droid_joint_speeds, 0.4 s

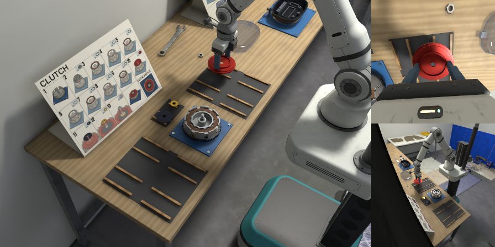R joints 5 34 114 0 31 -5, 563 -43 89, 1 0 -100, 0 -100 0, 71. Torso joints 591. Base. Camera 43 1013 1118, 34 -53 -77, -83 -56 2

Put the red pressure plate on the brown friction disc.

[-0.48, -0.18, 0.21, 0.00, -0.03, 0.10, 0.45, 0.000, 0.000, 0.000, 0.000]
